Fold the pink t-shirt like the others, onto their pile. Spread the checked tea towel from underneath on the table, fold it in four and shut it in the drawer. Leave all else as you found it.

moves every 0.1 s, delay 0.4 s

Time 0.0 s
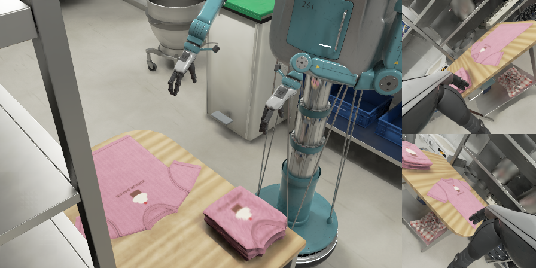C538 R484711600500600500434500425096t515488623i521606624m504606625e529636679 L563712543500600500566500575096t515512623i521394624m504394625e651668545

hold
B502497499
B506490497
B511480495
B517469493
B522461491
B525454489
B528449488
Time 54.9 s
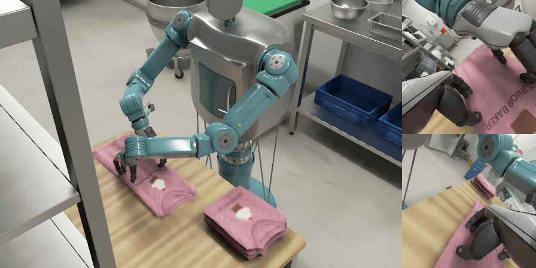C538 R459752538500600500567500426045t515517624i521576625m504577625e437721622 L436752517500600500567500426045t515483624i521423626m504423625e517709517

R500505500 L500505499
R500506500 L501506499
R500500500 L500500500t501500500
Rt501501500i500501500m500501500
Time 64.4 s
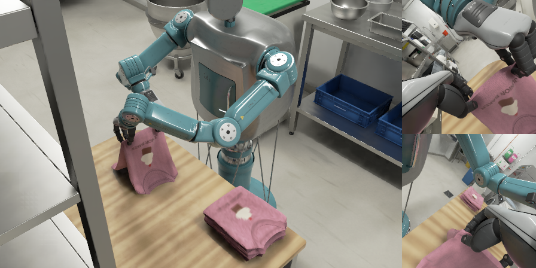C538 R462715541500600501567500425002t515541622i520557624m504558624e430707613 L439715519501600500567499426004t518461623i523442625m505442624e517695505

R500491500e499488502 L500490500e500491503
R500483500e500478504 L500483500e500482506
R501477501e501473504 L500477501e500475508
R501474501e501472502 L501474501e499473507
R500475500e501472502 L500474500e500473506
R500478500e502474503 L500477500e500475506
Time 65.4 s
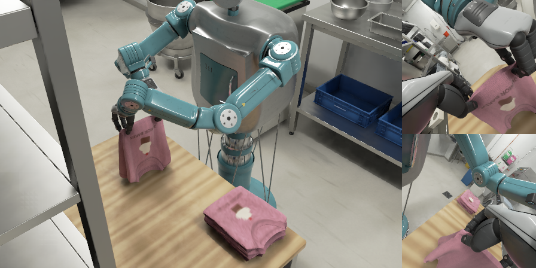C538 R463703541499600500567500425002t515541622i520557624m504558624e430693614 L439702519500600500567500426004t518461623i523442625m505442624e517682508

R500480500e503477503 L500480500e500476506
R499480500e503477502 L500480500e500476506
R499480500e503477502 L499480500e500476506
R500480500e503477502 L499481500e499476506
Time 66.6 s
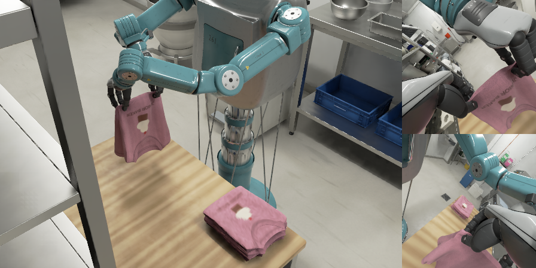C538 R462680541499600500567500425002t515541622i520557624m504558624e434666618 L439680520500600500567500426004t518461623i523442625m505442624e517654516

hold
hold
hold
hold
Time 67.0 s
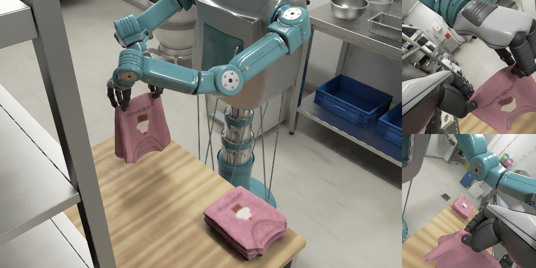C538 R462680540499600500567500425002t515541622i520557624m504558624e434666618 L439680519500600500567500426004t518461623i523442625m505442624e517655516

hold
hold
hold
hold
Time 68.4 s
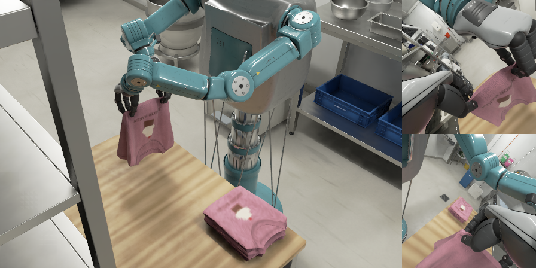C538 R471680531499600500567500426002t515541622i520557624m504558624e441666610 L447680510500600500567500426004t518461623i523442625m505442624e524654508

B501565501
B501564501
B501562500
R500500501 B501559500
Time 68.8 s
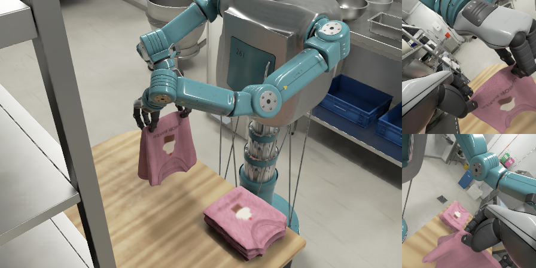C538 R488680511499600500567500426002t515541622i520557624m504558624e457666591 L465680490500600500567500426004t518461623i523442625m505442624e541654489

B500554501
B500547501
B500539500
B501531500
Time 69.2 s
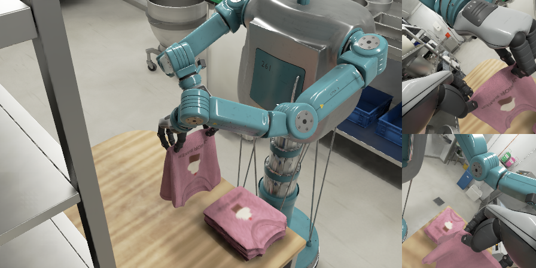C538 R507680489499600500567500426002t515541622i520557624m504558624e477666569 L484680468500600500567500426004t518461623i523442625m505442624e560654467

B501521500
B500511500
hold
hold
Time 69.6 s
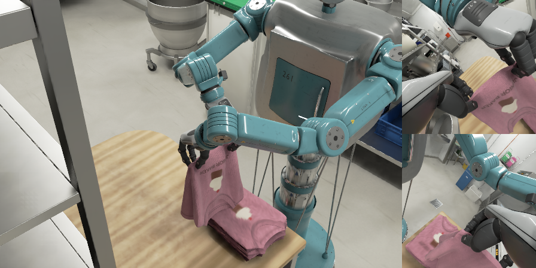C538 R521680474499600500567501426002t515541622i520557624m504558624e491666552 L498680453500600500568500426004t518461623i523442625m505442624e575655451

hold
hold
hold
hold
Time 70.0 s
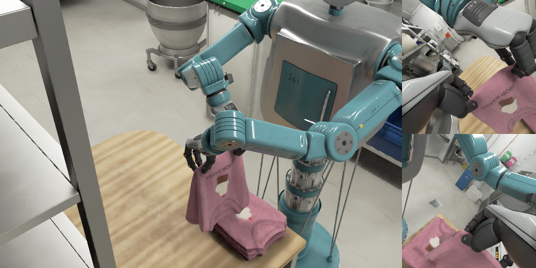C538 R524680471499600500567500426002t515541622i520557624m504558624e495666548 L500680450500600500568500426004t518461623i523442625m505442624e579655447

hold
hold
hold
hold
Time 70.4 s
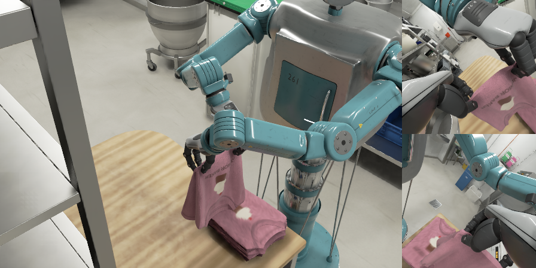C538 R524680471499600500567500426002t515541622i520557624m504558624e495666548 L500680450500600500568500426004t518461623i523442625m505442624e579654447

hold
hold
hold
hold
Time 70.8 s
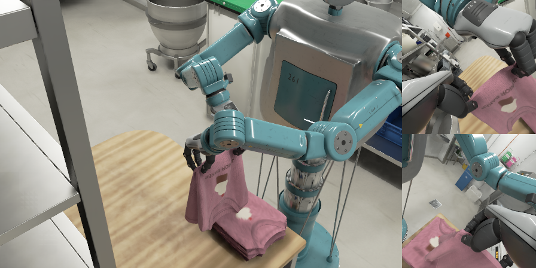C538 R524680471499600500567500426002t515541622i520557624m504558624e495666548 L500680450500600500568500426004t518461623i523442625m505442624e579654447

hold
hold
hold
R505500500 L505500500
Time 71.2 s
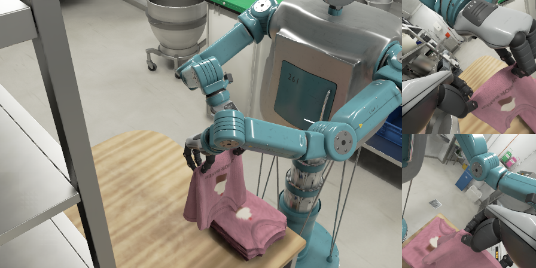C538 R524680471499600500567500426002t515541622i520557624m504558624e495666548 L500680450500600500568500426004t518461623i523442625m505442624e579654447

R510500500 L510500500e509507492
R513500500 L513500499e512508490
R514500500 L514500499e513507489
R514500499 L515500500e515506488
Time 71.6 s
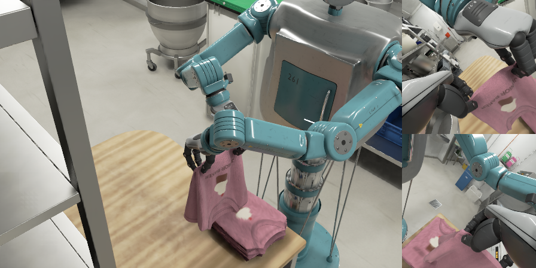C538 R524680471499600500567500426002t515541622i520557624m504558624e495666548 L500680450500600500568500426004t518461623i523442625m505442624e579654447

R515500499 L515500500e516504487
R517500499 L516500499e516502486
R517500499 L517500498e517501486
R517500498 L517500498e516503489
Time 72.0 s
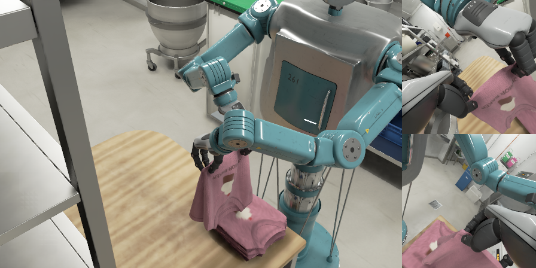C538 R529680471499600500567500426002t515541622i520557624m504558624e496667547 L506680450500600500568500426004t518461623i523442625m505442624e583658443

R517500497 L517500498e514506492
R518500497 L517501497e514507493
R518499497 L517500496
R518499496 L518500496
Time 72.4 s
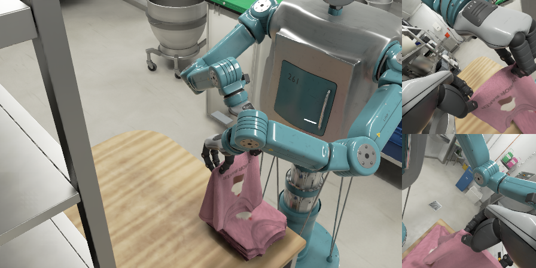C538 R536680470499600500567500426002t515541622i520557624m504558624e498668545 L513680449499600499568500426004t518461623i523442625m505442624e591659437

R517500496 L518500496
R517500495500500499500 L518500494
R517500494 L517500494
R517501493 L517500494
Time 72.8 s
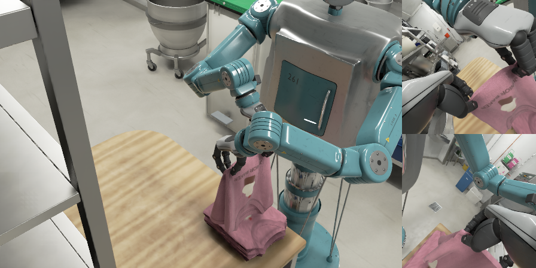C538 R544680469499600500567500426002t515541622i520557624m504558624e501668541 L520680448499600500568500426004t518461623i523442625m505442624e597662434

R517501493 L517500492500501499500
R516500492 L516501491
R515500491 L515500491
R515500490 L514500490
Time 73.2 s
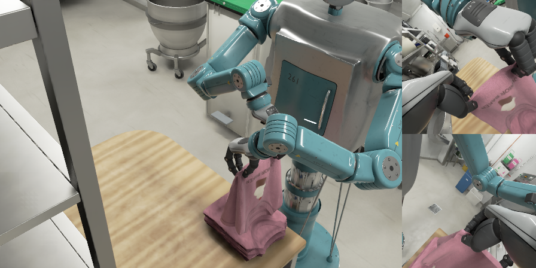C538 R551680467500600500567500426002t515541622i520557624m504558624e504668537 L528680446499600500568500426004t518461623i523442625m505442624e604664431

R515500488 L514500488
R514501487e506492489 L514501487
R513502486e502487489 L514502486
R514504484e503485488 L514504484
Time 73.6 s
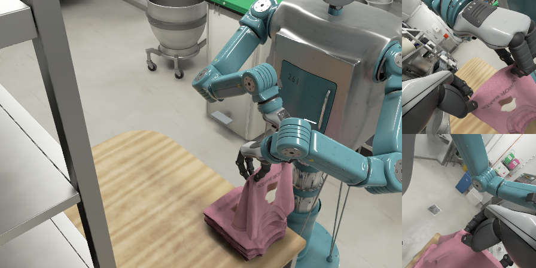C538 R558681463500600500567500426002t515541622i520557624m504558624e508668533 L535680442500600500567500426004t518461623i523442625m505442624e609665429

R515506483e505485488 L515506483
R515508484e505486489 L515508483
R514509485e505488490 L514510484
R510510489e504492493 L510511489
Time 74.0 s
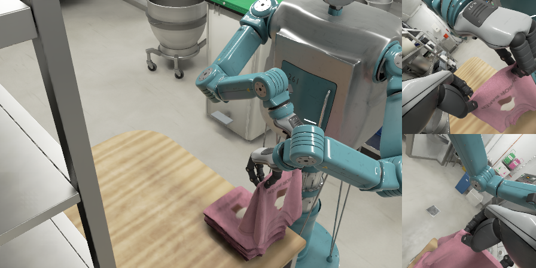C538 R564681457500600500567500426002t515541622i520557624m504558624e511664528 L541681436500600500567500426004t518461623i523442625m505442624e615665427

R506511493e502496497 L506512493
R501514498e496498502 L501514498
R498516502499500499500e491498505 L498517502499500499500
R495518505e487498509 L495517506
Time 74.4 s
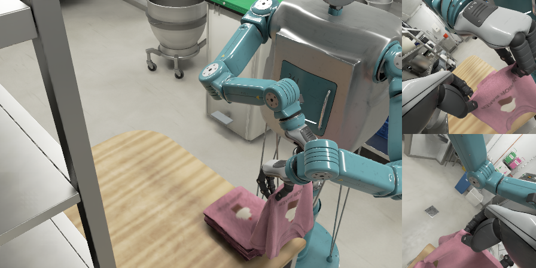C538 R570685451500600500567500426002t515541622i520557624m504558624e513658523 L547685429500600500567500426004t518461623i523442625m505442624e621666426

R494517507499500499500e487499510 L494517507499500499500
R493515508498500499500e489503511 L494516508499500499500
R493514508 L493514508499500499500
R493513508499500499500 L492512508499500499500
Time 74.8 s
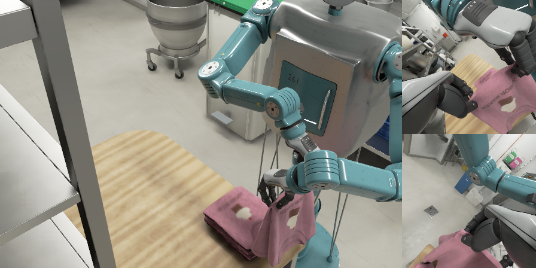C538 R571691450500600499567499426002t515541622i520557624m504558624e512657523 L547691429501600499567499426004t518461623i523442625m505442624e623668427

R492512508499500498500t503521491 L493512508499500499500
R492511509 L492511509499500499500
R492511509499500499500 L492510509498500499500
R492509509m501492497 L492509509
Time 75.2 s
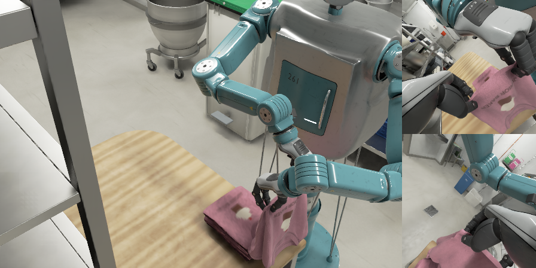C538 R568698453502600497567497426002t515541622i520557624m504558624e507658527 L544698432502600498567497426004t518461623i523442625m505442624e622671429

R491509510499500499500i500485494 L491509510
R491508510t503521490 L491508510499500499500
R491507509t503522490 L491507510
R492506509499500499500 L492506509
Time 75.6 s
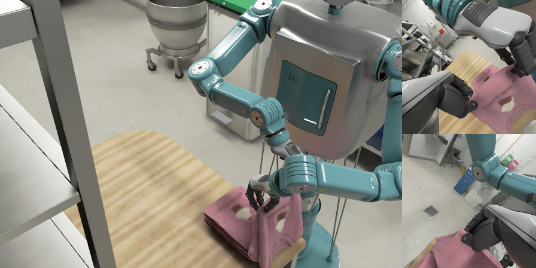C538 R565702457504600496567494426002t515541623i520557624m504558624e504662533 L541702436504600496567494426004t518461623i523442625m505442624e619673430

R492506509 L493505509499500500500
R493505509 L492504509499500499500
R493504508i501484494 L492504508
R495502505500500499500
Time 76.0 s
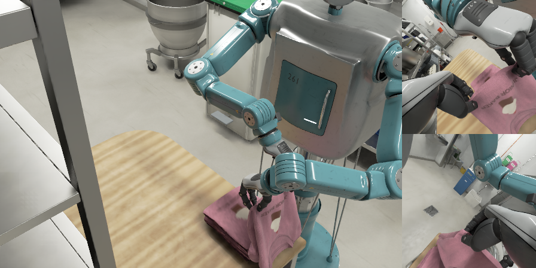C538 R561705461505600495567493426002t515541623i519558624m505558625e501664538 L537706440505600495567493426004t518461623i523442625m505442624e616674432

L499501501
R500500500500500500500m500491496
hold
Rt502523490
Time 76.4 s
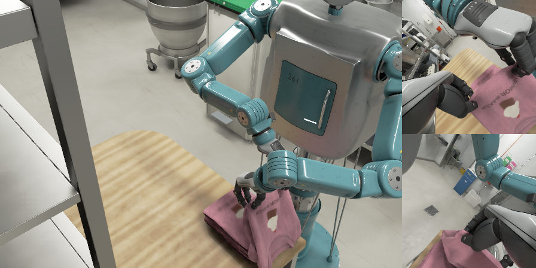C538 R558707464505600494567492426002t516541623i521557625m505558625e498666543 L534707443506600494567491426004t518461623i523442625m505442624e613675434

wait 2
R499502502i498484493 L498502502
R497504504 L496504504499500500500
R495506505499500500500 L495505506499500499500
R494506506499500499500 L495506507
R494507507 L494506507
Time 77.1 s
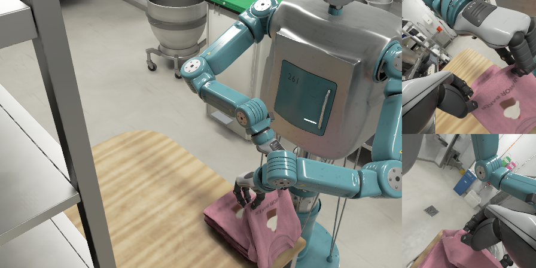C538 R558707465506600494567491426002t516541623i522557625m504558625e498666544 L534708443506600494567492426004t518461623i523442625m505442624e613675434

R493507507 L493507508499500500500
R493508508499500499500 L493508508499500499500
R493508508 L493508508499500499500
R492509509 L492508509
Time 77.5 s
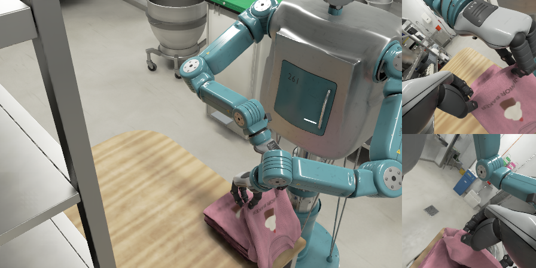C538 R556710467506600493567490426002t516541623i522557625m504558625e497667547 L532710445507600493567490426004t518461623i523442625m505442624e611676435

R492509509499500500500 L492509509499500500500
R492509509499500499500 L491509509499500499500
R491509509499500499500 L491509510
R490510510 L491509510499500500500
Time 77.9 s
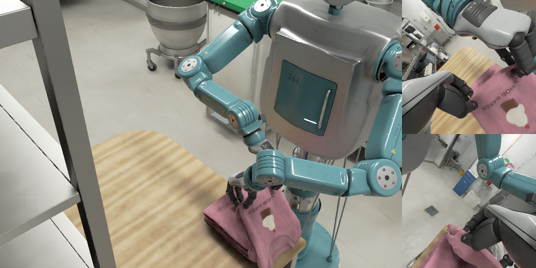C538 R553713470508599492567489426002t516541623i522557625m504558625e495669552 L529713449508599492567489426004t518461623i523442625m505442624e608677438

R491510510499500499500 L491510510499500499500
R491509510 L491509510499500499500
R491509510499500499500 L490509511
R490510511 L491510511499500500500
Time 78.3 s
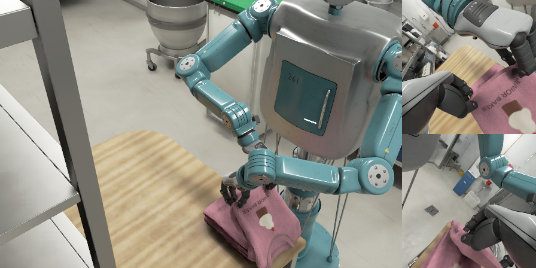C538 R549717474508599491566487426002t516541623i522557625m504558625e494671557 L526717452509599491567487426004t518461623i523442625m505442624e605678440

R490510511 L491510511
R491509510499500499500 L491509511499500499500
R491509510e496498513 L490509510
R491509510 L490509510499500500500
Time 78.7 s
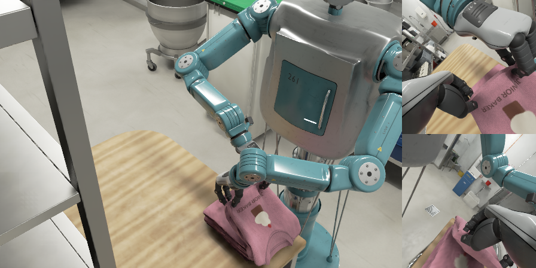C538 R545721478509599489566486427002t516541623i522557625m504558625e493672564 L522721457510599490566486427004t518461623i523442625m505442624e601678444

R490509510 L491509510499500500500
R491509510499500499500 L492508510
R491508510 L492508510499500499500
R491508510 L491508510
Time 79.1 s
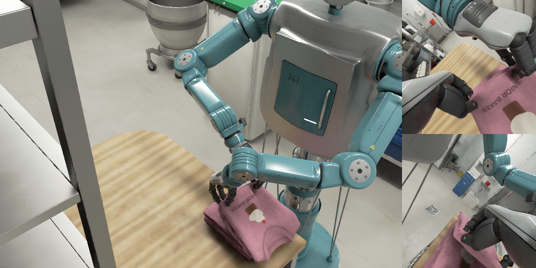C538 R542725482511599488566484427002t516541623i522557625m504558625e491672569 L518725461511599488566484427004t518461623i523442625m505442624e597679447

R492508509 L491507509
R493507508 L492507508
R492507508 L493507508
R493506508 L493506507
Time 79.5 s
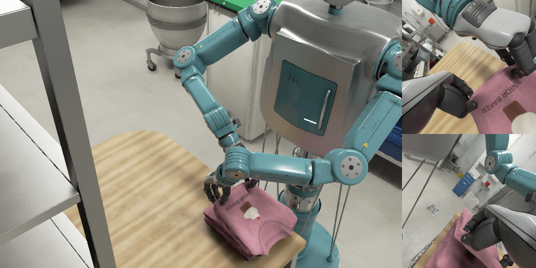C538 R538729487511599487566483427002t516541623i522557625m504558625e491672575 L514729466512598487566483427004t518461623i523442625m505442624e593679451

R493506507 L494505507
R494505506 L494505506
R495505506 L495505506
R497503504 L496503504
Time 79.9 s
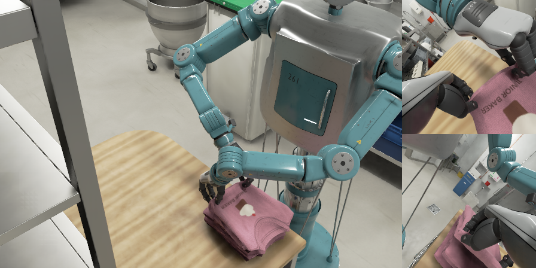C538 R534732490511599487566483427002t516541623i522557625m504558625e490672579 L511732469512598487566482427004t518461623i523442625m505442624e589679455

hold
hold
R500500500
Lt501478490
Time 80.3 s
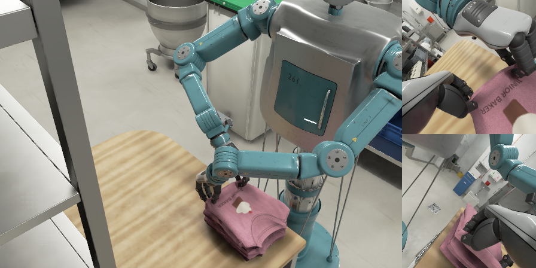C538 R532734493511599487566483427002t516541623i522557625m504558625e490672581 L508734472512598487566482427004t518461623i523442625m505442624e587678457

Rt501514494i498490496m500496498 Lt500486494i498510496m500503498
Rt500498499i499502499m500504499 Lt498501499i498499499m500496500
Rt499486501i499510500m500510500 Lt497512501i498491500m500490501
Rt499484501i500512500m500510500 Lt498514502i499489501m500490501
Rt499484501i500511501m500508501 Lt498515502i500489501
Rt500493501i500504501m500503501 Lt500507501i500496501
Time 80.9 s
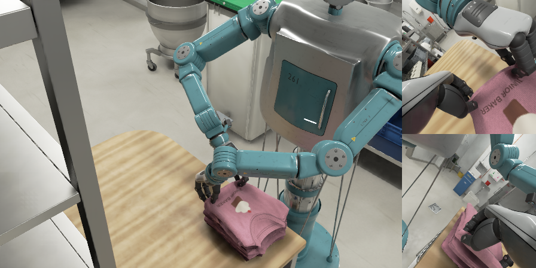C538 R531734494511599487566483427002t516541623i521557625m504558625e490672582 L508734472512598487566482427004t518461623i522442625m505441624e586678458

Rt500499500 Lt500501500m499500500
Lm500501500
Li500501500
hold
